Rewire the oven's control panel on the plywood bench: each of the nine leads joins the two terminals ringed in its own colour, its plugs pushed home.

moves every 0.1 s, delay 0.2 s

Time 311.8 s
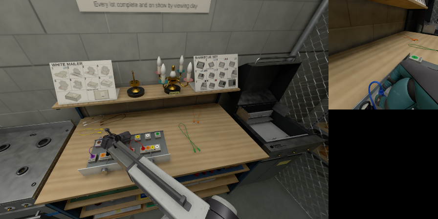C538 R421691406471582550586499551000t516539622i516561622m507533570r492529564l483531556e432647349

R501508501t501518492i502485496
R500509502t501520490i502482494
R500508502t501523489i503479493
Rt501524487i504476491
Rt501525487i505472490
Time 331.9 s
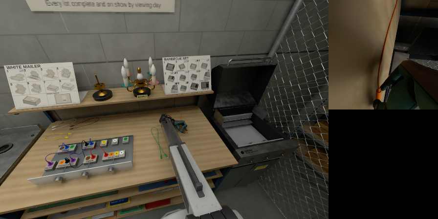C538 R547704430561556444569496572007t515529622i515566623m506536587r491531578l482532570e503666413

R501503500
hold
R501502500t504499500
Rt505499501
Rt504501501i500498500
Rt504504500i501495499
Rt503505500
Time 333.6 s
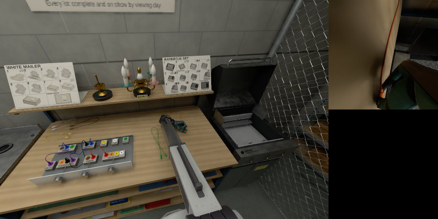C538 R547705430561556444569496572000t511537623i515564622m506537587r491531578l482532570e503667413

Ri500501501
Rt504505498i500505501
Rt504510496i500499500m500499498r500499498l501500499
Rt505517494i501491498m500498496r500499496l501499496
Rt504518494i501488498m500498496l502499496
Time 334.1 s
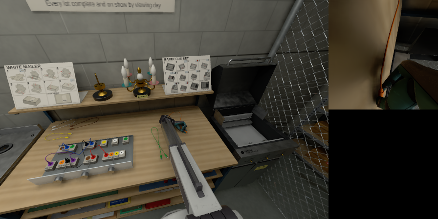C538 R547705430561556444569496572000t512538623i516565623m506537587r491531578l482532570e503667413

Rm500498496r500499496l502499496
R501500501t504516494i501492498m500498496r500499496l502500496
R501499500t504517494i501491498m500498496r500499496l501499496
R501496500t504516495i501493499m500498496r500499496l501499496
R500493500t503512496i500497499m500498496r500499496l500499496
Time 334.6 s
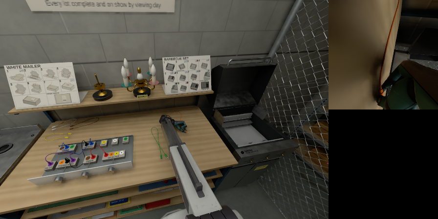C538 R547704430561556444569496572000t512541622i516561622m506537584r492530573l484531564e503667413

R500492500t503511497i500498500m500498496r500499496l500500498
R500492500m500498496l500501500
R501494501t502511496r500500498
Rt501510496r500501498l500501502
hold
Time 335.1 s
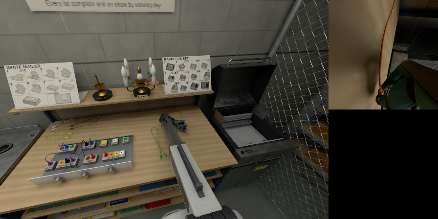C538 R547701430561556445569496572000t514541623i516564622m506537581r492529569l483530560e503664413

hold
hold
R500504500
R500507500
R500508500t500510497i501495499m501498498r500500499
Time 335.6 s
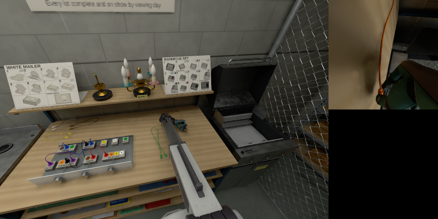C538 R547701430561556444569496572000t514541623i515564622m506536580r492529569l483531561e504664413

R500506501
R501505501
R501503501
R500502500
hold
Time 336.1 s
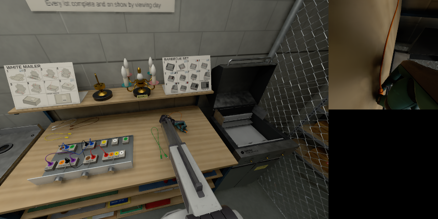C538 R547704430561556444569496572000t514541623i516564622m507536580r492529569l483531561e503667413

Rt500510496i501494499m500498498
Rt500511496i501492499r499500498
Rt501509497i501494499m500499498r500500498l501500500
Rt500503499i500498499m500500499r500500499l501500500
Rt500499500i500501500m501500500r501500500l500500501
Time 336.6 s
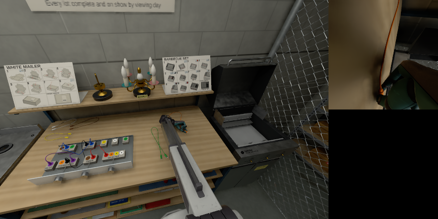C538 R547704430561556444569496572000t513542623i516564623m506536579r492529569l483531561e503667413

Rl500500501
Rt501499500i500502500m500499500
Rt501499500r499500500
Rt501497500i500504500
Rt501495500i500505500
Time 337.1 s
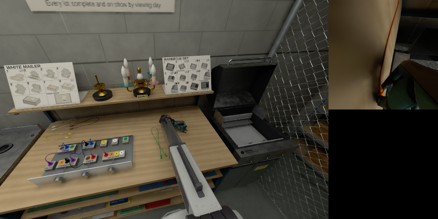C538 R547704430561556444569496572000t512540623i516566623m506536580r493529569l483531561e503667413

Rt501494500
Ri500502500
R501498501t502496500
R501485500
R500473500t501499500m500500501r500500501l500500501
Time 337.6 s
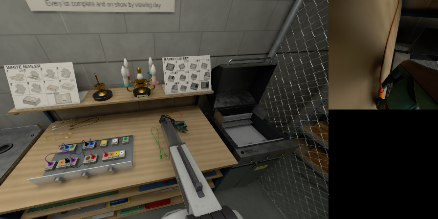C538 R547704430561556444569496572003t512535623i516570623m506536579r492529569l483531561e503667413

R499472499500499500500t501498500i500501500m500500504r500501503l500501504
R498479498500498500500t501496499i499501500m500500505r500500505l500501505
R499488499500498500500m500500505r500500505l500501505
Ri499499500r499500504l500501504
Rm500501502r499501503
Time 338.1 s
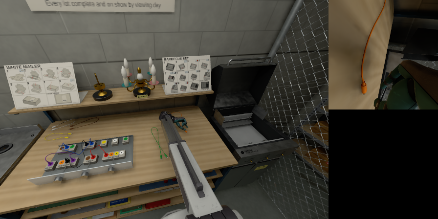C538 R546693429562556446568496574007t514531622i516571623m506536584r492530573l482531565e503658411

Ri500498500l500501502
Ri500498500r500501502l500501502
Ri500497500m500500501
R500500500i500497500
Rl500500501
hold
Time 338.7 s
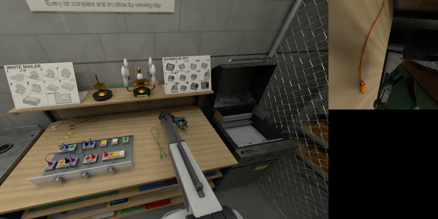C538 R547693429563556446567496574008t515529622i515568623m506537587r491531578l482533569e503657411

R501506501500502500500
R502514503500505500500l500500501
R503518504500507500500
R502518504500507500500
R501515502500505500500
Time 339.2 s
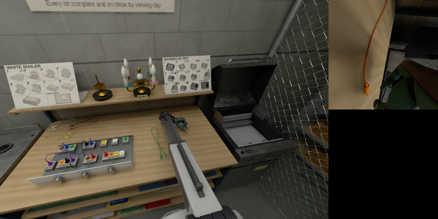C538 R547697430560556443571496570007t515529622i515566623m506536587r491531578l482533570e503659413

R501512501
R501509500
R501506501
R500505501
R500504501
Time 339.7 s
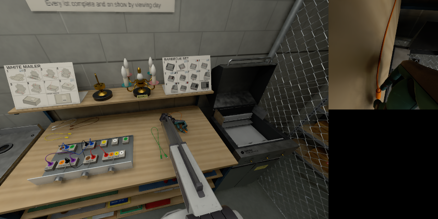C538 R547704430557556440575496566007t515529622i515566623m506536587r491531578l482533570e504667417

R500503500
R501502500t503499501
Ri500501500
Rt503503500i500497500m500500499r500500499
Rt503508498i501492499m500498496r500499496l501499497
Rt504511497i502488498l502499496
Rt504512497i502489498m500498496r500499496
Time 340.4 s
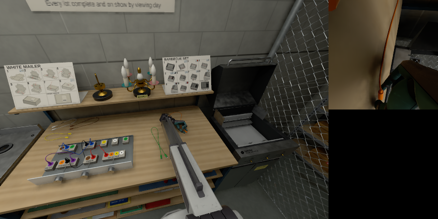C538 R547705430557556440575496566006t512530622i515566623m506536587r491531578l482533570e504667418

R501500500t504511497i502490497m500498496r500499496l502500496
R500499500t503510498i502490498m500498496r500499496l501499496
R500496501t502510497m500499496r500499496
R500494501t502508498i501492498m500499496r500499496l501499496
R501492500t501504499i500496499m500499496r500499496l501500496
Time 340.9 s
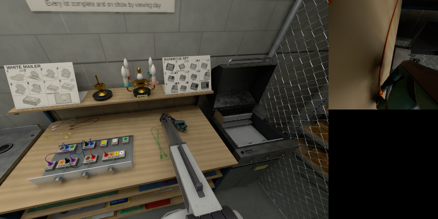C538 R547704430557556440575496566000t514537620i517559622m506533581r492530573l483531564e504667417

R501491500t501504499i499498499m500499496r500499496l500500498
R500494500m500500497r500500497l500501500
Rm500501499r500501498l500500502
Rm500501501
hold
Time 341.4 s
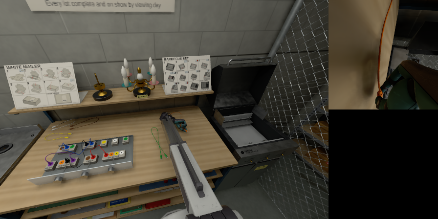C538 R547701430557556440575496566000t514536621i516559622m506532575r492528568l483531559e504664417

R501499501
R501493500501500500500m500500501r500501500l500500502
R500484500503500500500t500504499m500500501l500501503
R501473497505501501500i500498500m500500502
R502465493507502503500r499500500
R503463489508502504500
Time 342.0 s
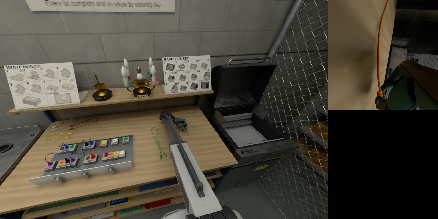C538 R547696430557558441575494566000t514536621i516559622m506533576r492530569l483531562e504658415

R503462487509503505500
R503462487510503505500i501496499l501500501
R502462487510503505500i501497500
R498463489511503506500i501496499
R495463491511502506500i500497499r500500499
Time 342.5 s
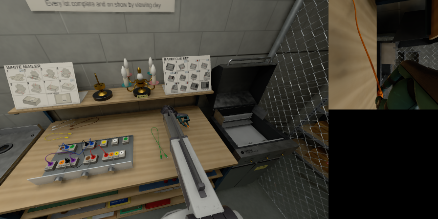C538 R548678425549570449578490562000t514537621i516560622m506533578r491530570l483531562e508640407

R492463493510502506500i500496499
R489463494510501506500i500497499
R488463495511501506500
R488464495511501506500
R488464495510501506500
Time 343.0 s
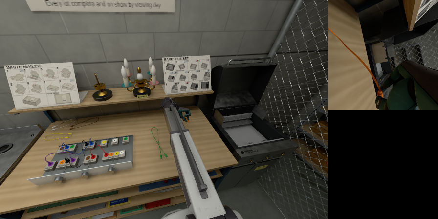C538 R544658421539585463582487556000t514537621i516560622m506533578r492530570l483531562e508618397

R488464495510501506500t501505498i501495499
R488464495510500507500m500500499r500500498l501500500
R488464495510500507500t501506498i501494499m500500497r500500496l501500499
R488464495510501507500t501507497i501493498m500500496r500499496l501500498
R488465495510501507500t501506498m500499496r500499496l501500497
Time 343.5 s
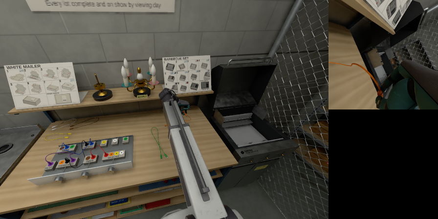C538 R537639418527594481584486552000t514537621i516560622m506533578r492530570l483531562e507598387

R488465495510500507500t500505498i500495499r500500496
R488464495510500507500t500504499i500496499m500500499l501500500
R488464495510500507500t500503499i500497499m500500501r500500499
R489465496510500507500t501502499m500501502r500500501l501500503
R488465496509500508500m500501503r499500502l501500504
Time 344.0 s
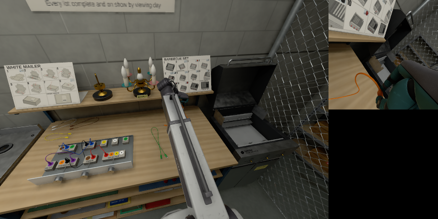C538 R529617416513599501586488549000t513537621i516560622m507533573r492529566l483531559e506577375

R488465495509500508500m500501503
R488465495509500508500
R489465496509500508500t501504499i501496500
R491464497509500508500
R493464497508501508500t501503500i501497500m500500501r500501500l500501502
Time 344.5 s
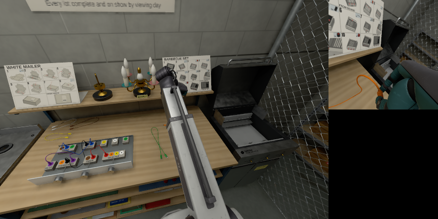C538 R522600414500599517588492547000t514537621i516560621m507534577r492529569l483531561e505565368

R496463498508501508500
R499463499508501508500
R501463500508502507500t501505499i500496499r500500499l501500501
R501463500508502507500
R501465500507501505500
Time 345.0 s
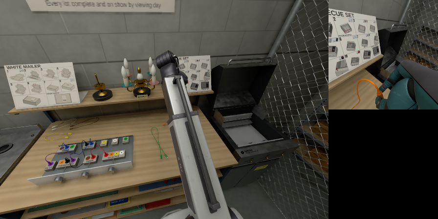C538 R518580412486594532589497545000t514536622i517560622m507534578r492530570l482531563e507549361

R501469500505500504500t501503499i500498499
R500474501504500502500t501503499i500498499
R501481501503500501500t501499501i500501500m500503509r499501508l499502508
R501491501t500501501i499509502
hold
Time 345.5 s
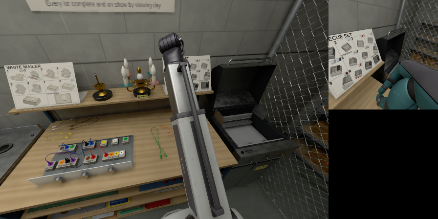C538 R518561412479588543590500543000t515541620i517555620m507534578r492530570l483531563e510534357

Rt500503501
Rt499504500l501500501
hold
hold
Ri500499500
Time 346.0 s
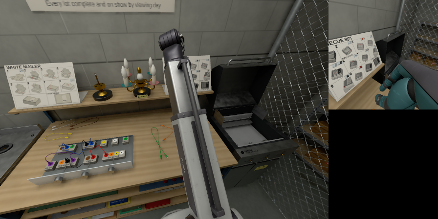C538 R518559412479587544590500543000t516541623i516564622m507537586r491531579l482533570e510533357

hold
Rm500499501
Ri500497499
Ri500495499
Rt499501499i500497499
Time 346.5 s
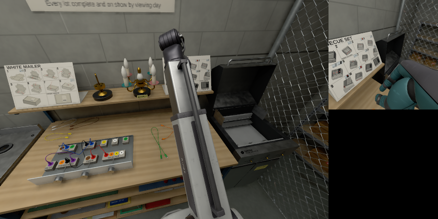C538 R518559412479587544590500543000t516541623i516563622m506537586r491531579l482532570e510533357

Ri499503501
hold
Rt500501499
Ri500499500
Ri501496499
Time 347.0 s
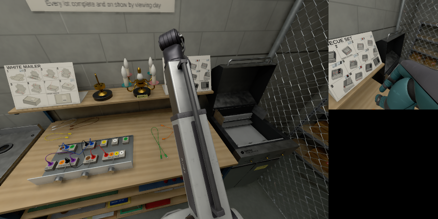C538 R518559412479587544590500543000t515540623i516563622m506537587r491531579l482532570e510533357

Rt499500500i501495499
hold
Ri499504501
hold
Ri499503501
Ri500498500
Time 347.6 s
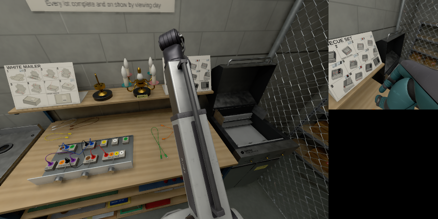C538 R518559412479587544590500543000t515539623i516561622m506537587r491531579l482532570e510533357

Ri501496499
Ri501495499
hold
Ri499504501
hold
Ri499502500
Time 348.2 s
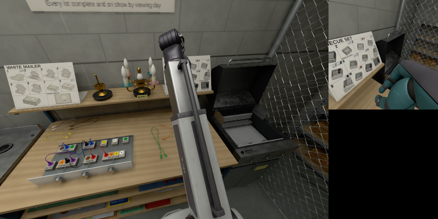C538 R518559412479587544590500543000t515539623i517558621m506537587r491531579l482532570e510533357

Ri501496499
Rt500501499i500497499
Ri499503501
Ri499505501
Rt500500499
Rt500499500i500499500
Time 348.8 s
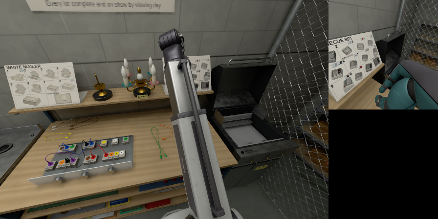C538 R518559412479587544590500543000t515539622i516560622m506537587r491531579l482532570e510533357

Ri501496499
Ri501495499
hold
Ri499504501
hold
Ri499503501
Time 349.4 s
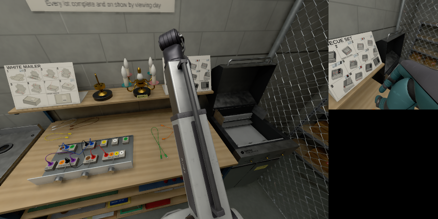C538 R518559412479587544590500543000t515538622i516559622m506536587r491531579l482532570e510533357

Ri500498500
Ri501496499
Ri501495499
hold
Ri499504501
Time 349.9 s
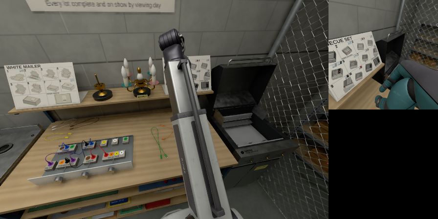C538 R518559412479587544590500543000t515538622i516560622m506536587r491531579l482532570e510533357

hold
Ri499504501
Ri500497500
hold
Ri501495499
Ri501495499
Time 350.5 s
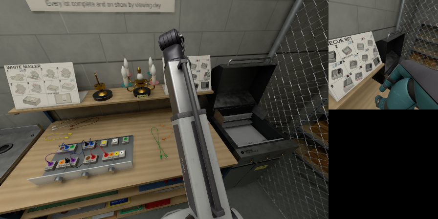C538 R518559412479587544590500543000t515538622i516560622m506536587r491531579l482532570e510533357

Rt500498500i500501500
R500507495497495498500t500494500i499506501
R499516487494488495500t500491500i498510501
R498525481491480492500
R496532479489474490500
